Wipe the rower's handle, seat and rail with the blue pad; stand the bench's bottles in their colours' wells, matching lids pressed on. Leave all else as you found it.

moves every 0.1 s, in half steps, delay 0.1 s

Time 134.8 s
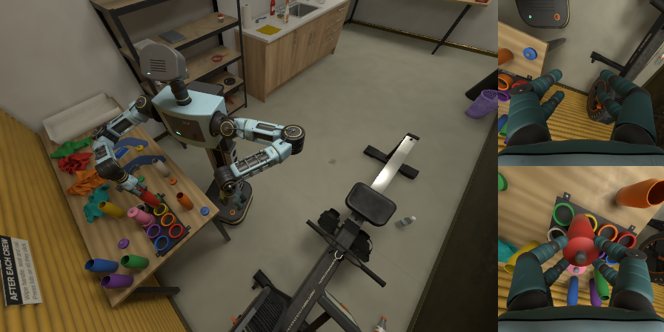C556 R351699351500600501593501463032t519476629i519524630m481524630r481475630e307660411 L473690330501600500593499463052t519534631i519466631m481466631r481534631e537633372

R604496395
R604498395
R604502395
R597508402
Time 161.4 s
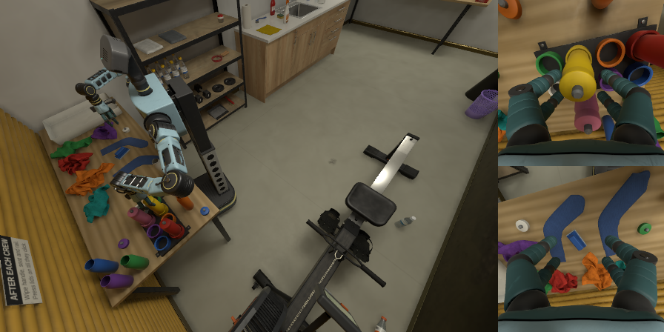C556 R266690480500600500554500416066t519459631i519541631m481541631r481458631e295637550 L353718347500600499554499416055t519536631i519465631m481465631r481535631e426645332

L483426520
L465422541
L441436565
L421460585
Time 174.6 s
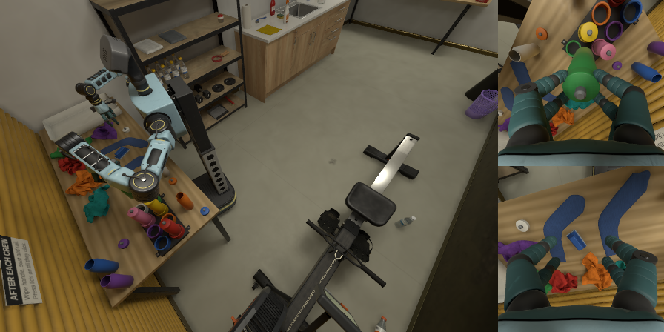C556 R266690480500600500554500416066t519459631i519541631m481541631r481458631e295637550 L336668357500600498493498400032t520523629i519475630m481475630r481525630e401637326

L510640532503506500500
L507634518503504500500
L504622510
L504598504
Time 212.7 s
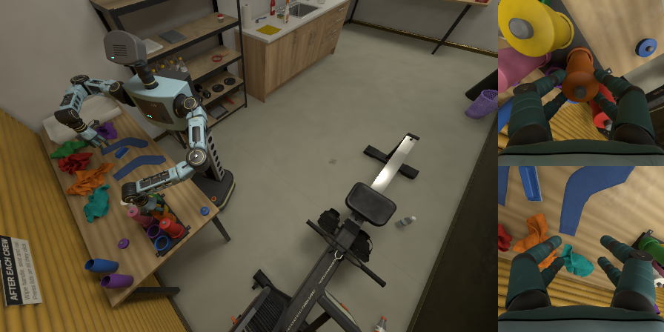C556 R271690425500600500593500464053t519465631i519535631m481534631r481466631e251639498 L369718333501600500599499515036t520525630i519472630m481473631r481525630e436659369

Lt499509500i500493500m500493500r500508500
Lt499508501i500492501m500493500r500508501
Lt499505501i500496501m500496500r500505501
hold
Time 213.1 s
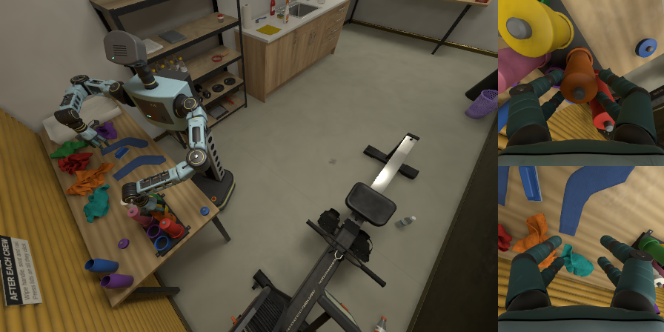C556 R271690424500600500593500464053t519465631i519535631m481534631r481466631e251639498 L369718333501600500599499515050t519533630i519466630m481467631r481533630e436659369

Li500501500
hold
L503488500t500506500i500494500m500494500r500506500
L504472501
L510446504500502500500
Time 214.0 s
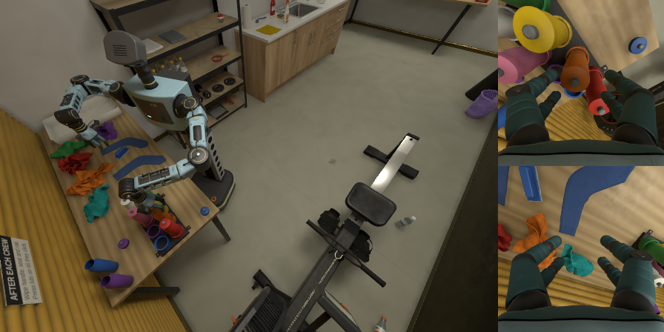C556 R271690425500600500593500464053t519465631i519535631m481534631r481466631e251639498 L372708333501600500599499512065t519541631i519459631m481460631r481540631e440656369

L628486539500536500500
L635516540503538500500
L633538541503538500500
L625558539501536499500
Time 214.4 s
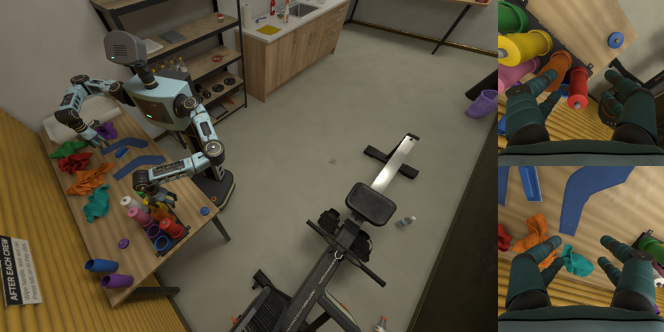C556 R271690425500600500593500464053t519465631i519535631m481534631r481466631e251639498 L390704338500600499600500494065t519541631i519459631m481460631r481540631e458652375

L616574536501534499500
L603592532501530499500
L588606528501526499500
L571620522501520499500
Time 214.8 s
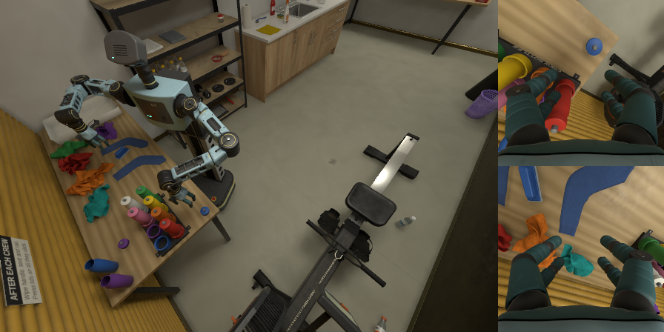C556 R271690425500600500593500464053t519465631i519535631m481534631r481466631e251639498 L408714344500600500597500475065t519541631i519459631m481460631r481540631e473652385

L554628517500516500500
L540628514
L524622510499508499500
L514604508
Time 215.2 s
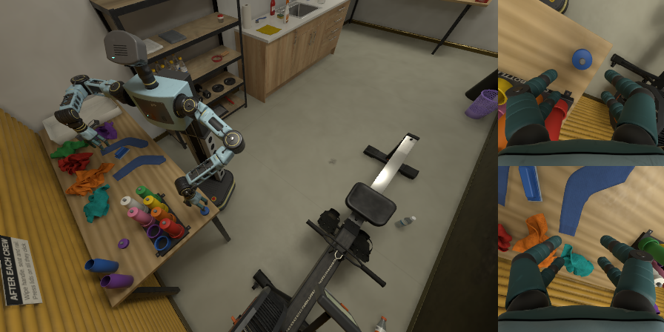C556 R271690425500600500593500464053t519465631i519535631m481534631r481466631e251639498 L418734346500600500594500466065t519541631i519459631m481460631r481540631e476655390

L506580506
L503554503e486516492
L500530503499500501500
hold
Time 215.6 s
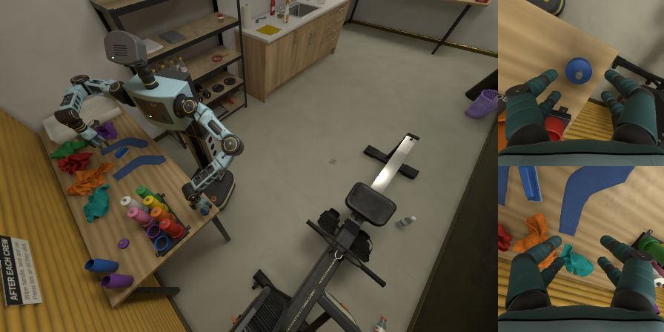C556 R271690424500600500593500464053t519465631i519535631m481534631r481466631e251639498 L420748347501600500593499464065t519541631i519459631m481460631r481540631e474660389

hold
hold
hold
L500510503t500495500i500505500m500505500r500495500
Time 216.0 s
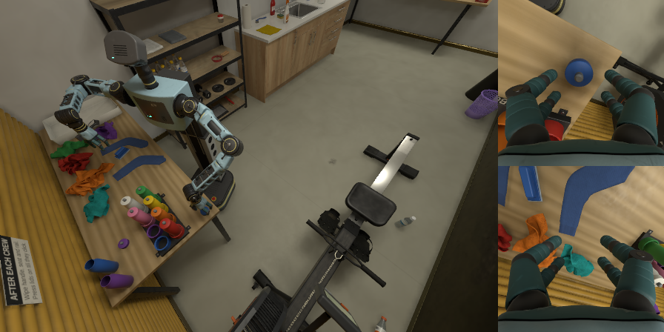C556 R271690425500600500593500464053t519465631i519535631m481534631r481466631e251639498 L420750347500600500593500464065t519541631i519459631m481460631r481540631e473660388

L497524503
L496540504t500495500i500505500m500505500r500495500
L496548504t500495500i500505500m500505500r500495500
L497546503t500495500i500505500m500505500r500495500
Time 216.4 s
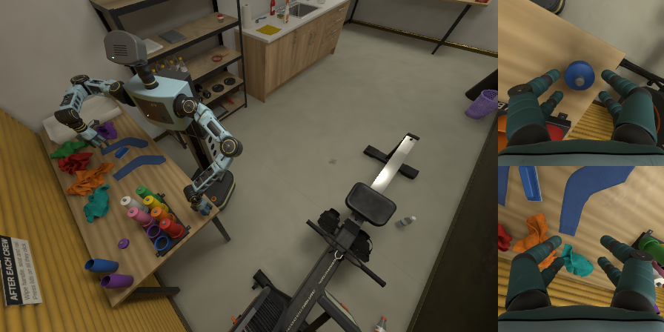C556 R271690425500600500593500464053t519465631i519535631m481534631r481466631e251639498 L419755347500600500593500464056t519536631i519464631m481464631r481536631e472661388

L500538503t500495500i500505500m500505500r500495500
L501524501t500495500i500505500m500505500r500495500
Lt500495500i500505500m500505500r500495500
L500504503t500495500i500505500m500505500r500495500
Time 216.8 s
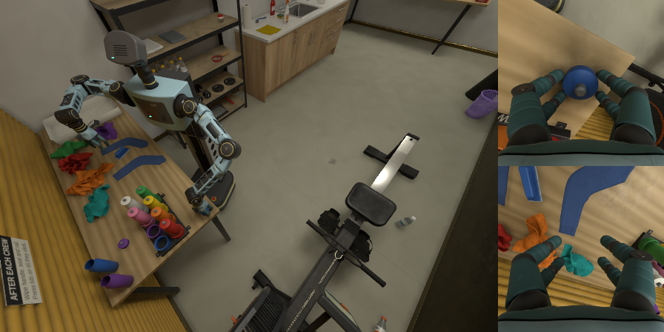C556 R271690425500600500593500464053t519465631i519535631m481534631r481466631e251639498 L419760347500600500593500464044t519530631i519469631m481470631r481531631e470664387

Lt500495500i500505500m500505500r500495500
Lt500500499i500501500m500500501r500495500
Lt500494499i500509498m500508499r500491498
Lt500482495i500527491m500527491r500474491
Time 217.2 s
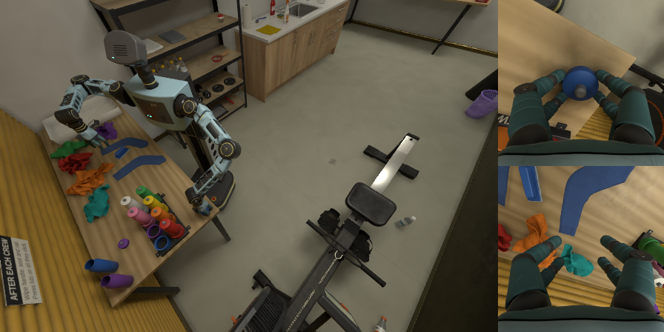C556 R271690425500600500593500464053t519465631i519535631m481534631r481466631e251639498 L419761347500600500593500464040t519527631i519471632m481472631r481527631e470664387

Lt500473489i500541480m500540480r500461481
L501496501t500479492i500534486m500533486r500468486
L501482501
L501460501
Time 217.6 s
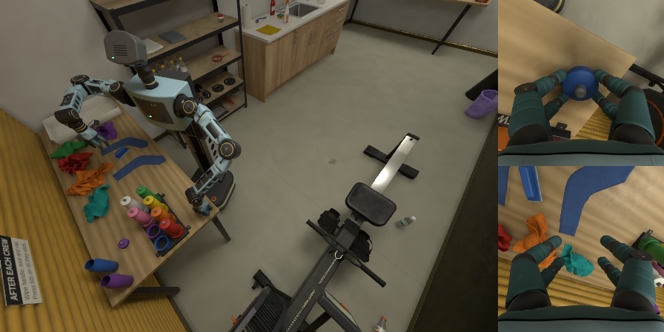C556 R271690425500600500593500464053t519465631i519535631m481534631r481466631e251639498 L419761348500600500593500464034t520524630i519473631m481475631r481524631e470664387

L501432501
L501406501
L500384500t499479492i500535485m500533485r500468485
L501370501t499476491i500538482m500537482r500464482
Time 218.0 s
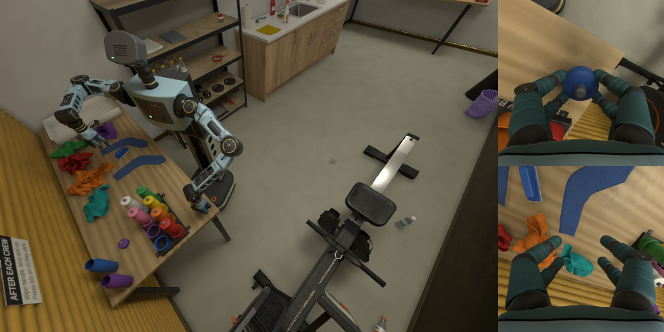C556 R271690425500600500593500464053t519465631i519535631m481534631r481466631e251639498 L419750348500600500593500464034t520524630i519473631m481475631r481524631e473661388

L500362500t499473489i500542478m500541478r500460478
L501358501t499472487i500543476m500542476r500459476
L500356503
L500358503t499473488r500459477
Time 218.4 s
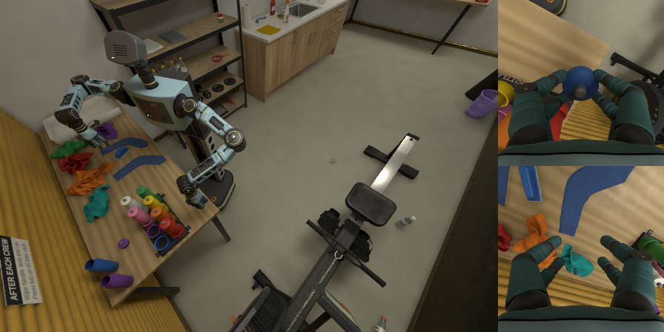C556 R271690425500600500593500464053t519465631i519535631m481534631r481466631e251639498 L419731347500600499593500464034t520524630i519474631m481475631r481524631e478653391

L500366503
L501382501
L501404501
L501428501
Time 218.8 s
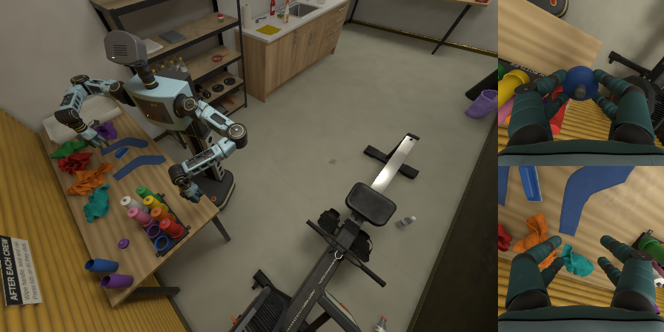C556 R271690425500600500593500464053t519465631i519535631m481534631r481466631e251639498 L419708347500600499593500464034t520523630i519474631m481475631r481524630e480648393

L501456501
hold
hold
L500496503
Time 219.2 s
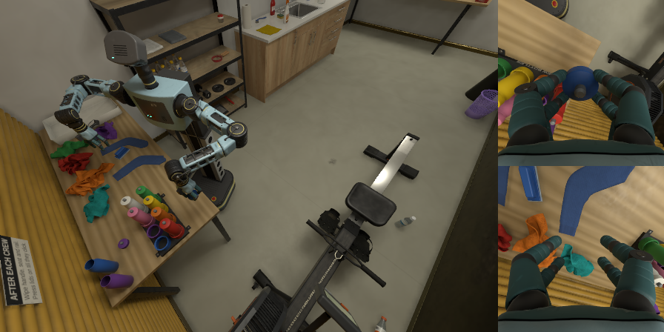C556 R271690425500600500593500464053t519465631i519535631m481534631r481466631e251639498 L419701347500600500593500464034t520523630i519474631m481475631r481524630e481646393

hold
hold
hold
B506501493
B516504482
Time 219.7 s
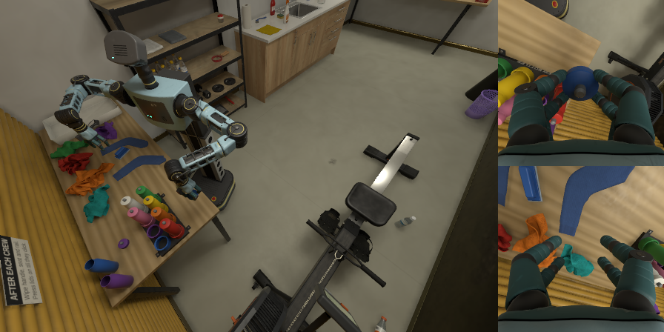C556 R271690425500600500593500464053t519465631i519535631m481534631r481466631e251639498 L419701347500600500593500464034t520523630i519474631m481475631r481524630e480646393

B527507470
B537508459
B546509450
B551511444
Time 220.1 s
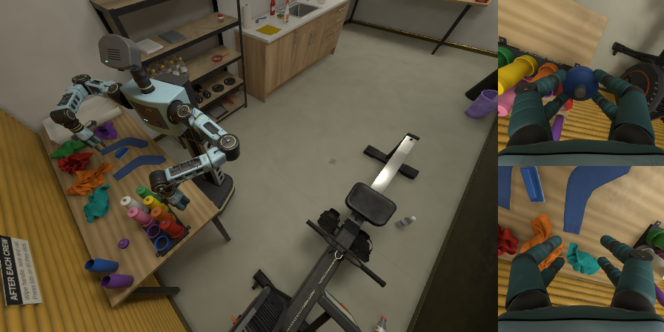C556 R265690423500600500589500455053t519465631i519535631m481534631r481466631e252639498 L404700331500600499589500455034t520523630i519474631m481475631r481524630e472646374

B554511440
B555511439
Li501544476m501542476r501460477 B553510441
B547510447
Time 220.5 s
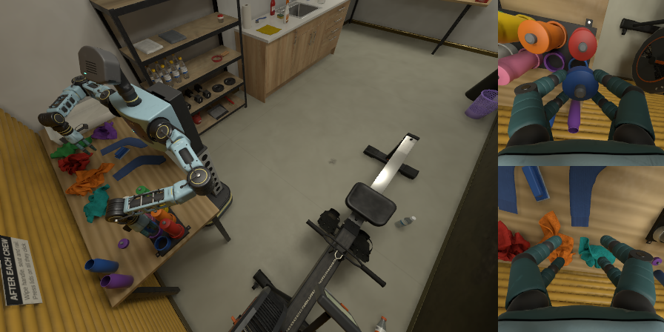C556 R253690420500600500580500439053t519465631i519535631m481534631r481466631e253639497 L373701304500600500580500439034t520523630i519474631m481475631r481524630e448646335

B540509454
Li501543476m501542476r501460477 B532507464
Lt498474489i501543476m501542476r501460477 B522505475
Li501543476m501542476r501460477 B511502488
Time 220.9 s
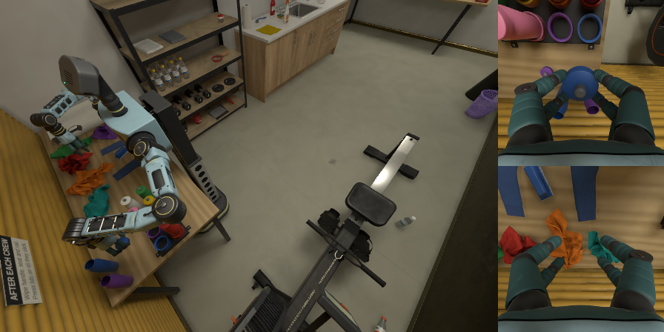C556 R244690419500600500571500430053t519465631i519535631m481534631r481466631e255638496 L348701290500600500571500430034t520523630i519474631m481475631r481524630e425646309

Li501543476m501542476r501460477
Lt499477491i501539480m501538480r501464481
Lt499482494i502532486m502532486r502471487
Li502533486m502532486r502471487
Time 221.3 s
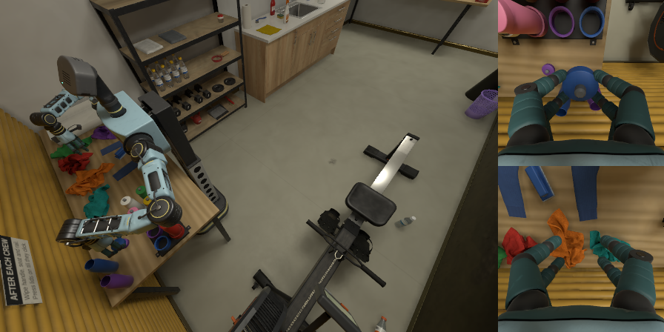C556 R244690421500600500570500429053t519465631i519535631m481534631r481466631e255638496 L346700290500600499570500429034t519524630i519474631m481474631r481524630e421646305

Li502533486m502532485r502470487
Li502532486m502532486r502470487
Li502532486m502532486r502470487
L504498504i502532486m502532486r502470487
